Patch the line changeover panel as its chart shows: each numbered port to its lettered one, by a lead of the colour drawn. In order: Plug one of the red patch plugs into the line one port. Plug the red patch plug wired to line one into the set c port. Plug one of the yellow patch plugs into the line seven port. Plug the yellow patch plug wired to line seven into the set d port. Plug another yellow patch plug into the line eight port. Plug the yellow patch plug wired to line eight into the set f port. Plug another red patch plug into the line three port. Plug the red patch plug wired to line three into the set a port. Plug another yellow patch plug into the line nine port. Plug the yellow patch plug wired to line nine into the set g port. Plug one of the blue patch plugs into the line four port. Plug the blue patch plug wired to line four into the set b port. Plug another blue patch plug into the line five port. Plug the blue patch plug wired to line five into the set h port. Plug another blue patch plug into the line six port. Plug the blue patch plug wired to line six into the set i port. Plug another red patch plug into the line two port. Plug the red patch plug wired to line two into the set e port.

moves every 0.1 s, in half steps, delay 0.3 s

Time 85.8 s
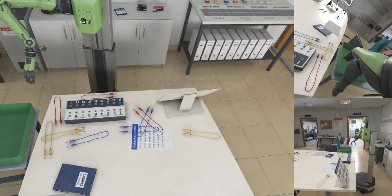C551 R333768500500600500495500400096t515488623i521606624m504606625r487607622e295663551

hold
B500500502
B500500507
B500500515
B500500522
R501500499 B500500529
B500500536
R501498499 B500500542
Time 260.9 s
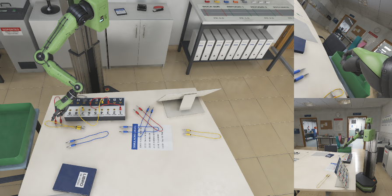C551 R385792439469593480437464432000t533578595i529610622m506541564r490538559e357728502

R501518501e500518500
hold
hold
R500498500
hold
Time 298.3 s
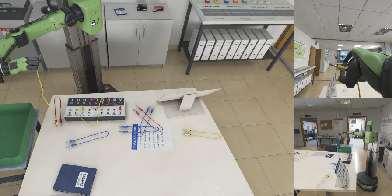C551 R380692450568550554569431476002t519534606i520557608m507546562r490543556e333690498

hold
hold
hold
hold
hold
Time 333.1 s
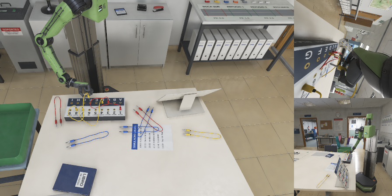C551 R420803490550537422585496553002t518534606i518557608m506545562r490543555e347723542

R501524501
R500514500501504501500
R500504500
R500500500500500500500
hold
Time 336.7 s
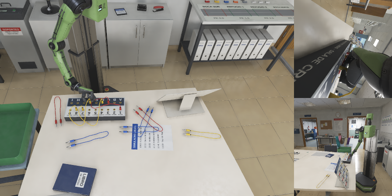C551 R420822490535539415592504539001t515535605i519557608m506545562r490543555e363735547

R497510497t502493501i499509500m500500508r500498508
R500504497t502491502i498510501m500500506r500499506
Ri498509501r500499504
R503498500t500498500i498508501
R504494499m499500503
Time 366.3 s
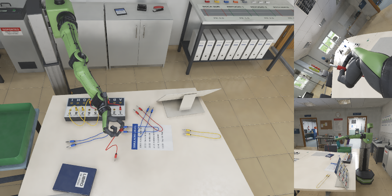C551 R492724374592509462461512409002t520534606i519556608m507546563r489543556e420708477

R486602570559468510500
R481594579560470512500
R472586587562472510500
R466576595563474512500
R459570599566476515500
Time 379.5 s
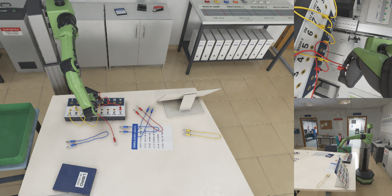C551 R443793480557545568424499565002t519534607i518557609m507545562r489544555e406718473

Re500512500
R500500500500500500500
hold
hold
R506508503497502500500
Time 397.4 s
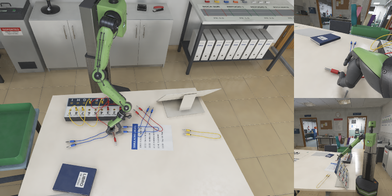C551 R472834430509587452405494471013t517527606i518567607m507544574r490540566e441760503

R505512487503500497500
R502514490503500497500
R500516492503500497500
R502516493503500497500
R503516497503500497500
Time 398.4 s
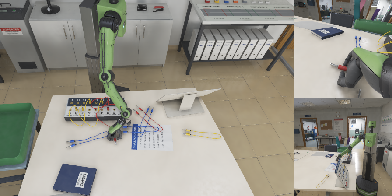C551 R474841424513589457404500471013t518528606i518567607m507544574r490540566e453760502

Rt499504501i500496501
hold
Rt499504500i500495500
Rt500503500i501495500
Ri501495500
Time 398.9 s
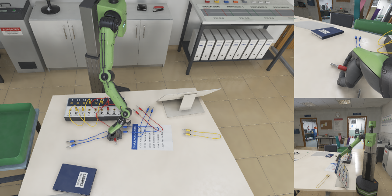C551 R474841424513589457404500471011t518529606i518565608m507544574r490540566e453760502

Rt500502500i501495500
Rt499502500i500495500
Rt500500499i500499499
Rt500503498i501496498m500500498r500500498
Rt500505498i501495498m500500497r500500497
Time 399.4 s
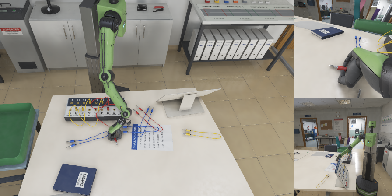C551 R474841424513589457404500471004t518532606i519559608m507544574r490540566e453760502

Rm500500497
Rm500500497r500500497
Rm500500497r500500497
Rm500500497
Rm500500497r500500497
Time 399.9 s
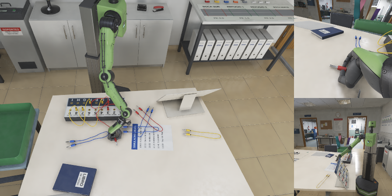C551 R473841424513589457404500471002t518533606i519557608m507544571r490540563e453760502

R500500500
R500492500m500500497r500501497e500492500
R500478500e500478500
R499462501t500502499i500497498m500501497e499464499
R499450501t500501499m500501500r500501500e496456498
R499444501m500500502r500501502e493454498
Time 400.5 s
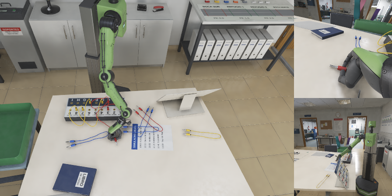C551 R473841424513589457404500471002t518533606i519558608m507544566r490541558e453760502

R497450500r500500502e496456498
R499452499m500499502e499456499
R500454500e501456499
R501454501e500456500
R500458503e503458500
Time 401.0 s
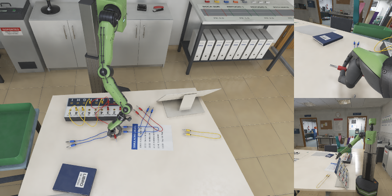C551 R473828424513589456404499471003t518533606i518558608m507544566r490542559e452748502

R499466501e507458502
R500480500e507474502
R500494500e503492500
Re503500500
hold
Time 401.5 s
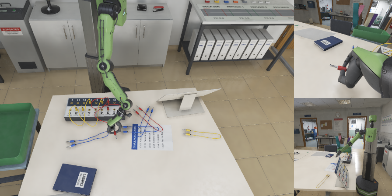C551 R473817424513589457404500471002t518533606i518558608m507543567r490542559e453736502

hold
hold
R504490496499486501500t500503498i501495498m500500501r500500501
R509482492498470504500t500507497i502492496m500501500
R514472495498454507500t500509496i502490495m500501498r500501499
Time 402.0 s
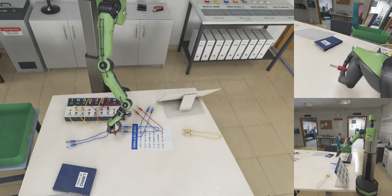C551 R473816424513589457404500471002t518533606i518558608m507543567r490542559e453735502

R523462501498440510500r500501497
R529454514498432513500t501510495i501490495m500500497
R533446524498430516500t502512494i502488494m500501498r500501498
R537442534498430518500t502515492i503487492m500501498
R541440541497430520500t502517491i503485491
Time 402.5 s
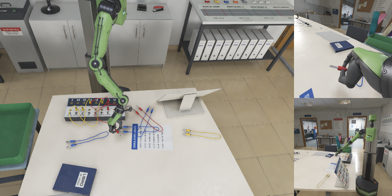C551 R478809424523590463423493436002t517534606i519557608m507544565r490542558e440732501

R544440549498430521500t502519489i504483489r500500499
R543442558496432525500t502520488i504482488
R545444565496434528500t503521487i504481487
R544450571496434531500
R540458578498434532500
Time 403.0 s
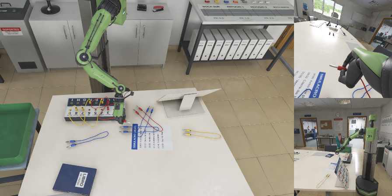C551 R488793436525594477481482403002t518534606i519556608m507545563r490543556e423714492

R537466583498436532500
R528476583498442532500e558422468
R520484577499450528500
R512490563501462521500
R507496546501474516500
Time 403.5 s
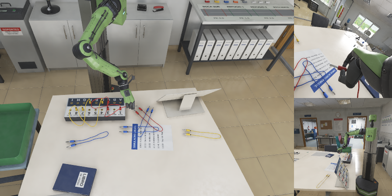C551 R499781457507598484546483413001t518534606i519556608m507545563r490543556e428689480

R502500523500486508500t502519488i504482488
R500500506t502515491i503486491m500500499r500500499
Rt501510494i502490494m500500498r499501499
Rt501510495i502491495m500500499
R500500500
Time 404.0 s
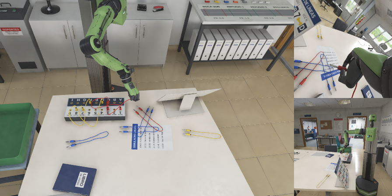C551 R501779470496599484570491429001t518534606i519556608m507545563r490543556e441677475

Rt501510495r500499501
hold
B500500496
B500500483
B500500465
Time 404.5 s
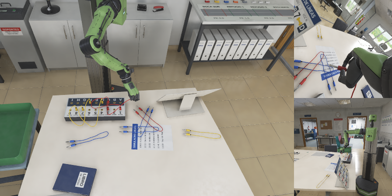C551 R500779469496599484569491429002t518534606i519557608m507545562r489543555e441677475

R497500500 B500500450
B500500440
R497500500 B500500436
B500500438
B500500446
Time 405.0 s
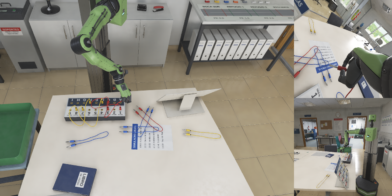C551 R484779464494599485561491421002t518534606i519557608m507545562r489543556e429677476

B500500457
B500500474
B500500490
R503498500
hold
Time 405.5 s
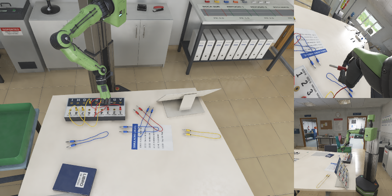C551 R455779459492599486544491410002t518534606i519557608m507545562r489543556e401678483

hold
hold
hold
R504508513504490502500
R509516527510480502500
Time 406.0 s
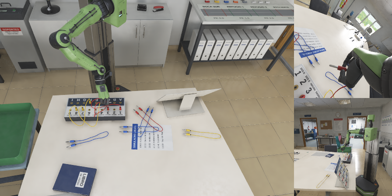C551 R454779459491599486543491410002t518534606i519557608m507545562r489543556e399677484

R518524543513468499500
R528528556514456495500
R538526566510448490500t501511494i501489494m500500501
R546522569505444485500t502513493i502487493
R554516570499442479500t502515491i503486491
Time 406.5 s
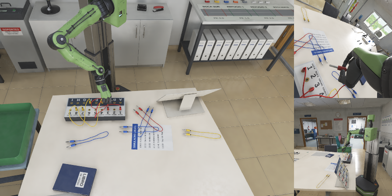C551 R457783466493599492559497419002t518534606i519557608m507545562r489543556e394682487

R557508570492442474500t503517490i504484490
R554502567484446471500t503519488i504483488
R550498562478450468500t502521487i504481487
R545496554471456469500t502521487
R538498546466464472500
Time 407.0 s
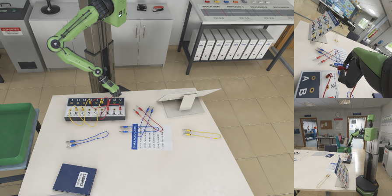C551 R471787484514599492590484460002t518534606i519556608m507545563r489543556e382701502

R530502538461470473500
R520506530457474477500
R511514523452482484500
R501524516449486490500
R493532510448490497500t502519488i504482488
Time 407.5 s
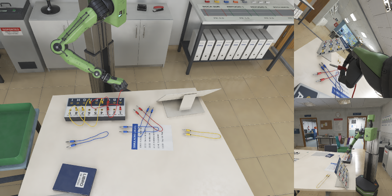C551 R483787496545585473589455504001t518534606i519556608m507545563r489543556e378719522

R487538504446492504500t502515492i503486492m500500499r500501499
R484540498446494510500t501510495i502490495
R482542495446494512500i502491495
R483538494449494515500
R488532493454496516500r500499501
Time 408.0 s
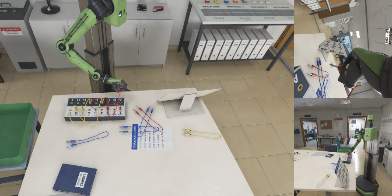C551 R482794498552562441585461535002t519534606i518556608m507545562r489544555e380731540

R490524493466496513500
R493516496477498511500
R497508497489498505500
hold
R500500500
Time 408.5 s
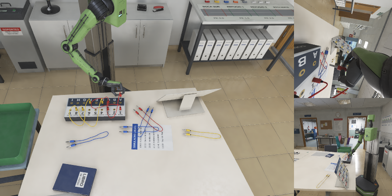C551 R478801496549539422586489549002t519534606i519557608m507545562r489543556e384737548

R500500500500500500500
R500502500
R500510500501504504500
R501520501504506510500
R501530501504510513500
R501536501504510513500
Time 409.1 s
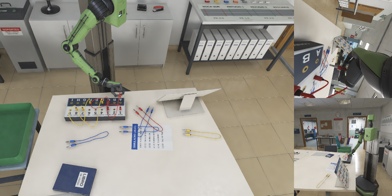C551 R478802495548538421587492549002t519534606i519557608m507545562r489543556e385738548

R500532500503508509500
R499524501501504504500
R500512500501502501500
hold
hold
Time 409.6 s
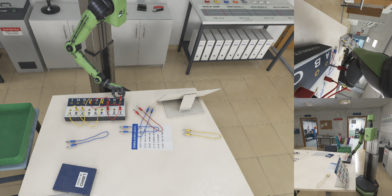C551 R477811495538544419591500542002t518534606i519557608m507545562r489543556e389741552

hold
hold
R500504500500500497500
R499508501499500496500
R500510500
R500510500500502500500
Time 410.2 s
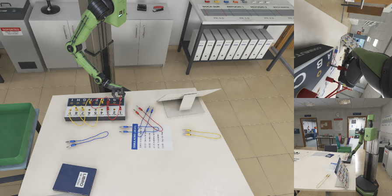C551 R477812495538544419591499542002t518534606i519557608m507545562r489543556e390742552

R501510501
R500510500500502500500t501511494i501489494m500500501
Rt502513493i502487492
Rt503515492i503485491
Rt504517491i504484490
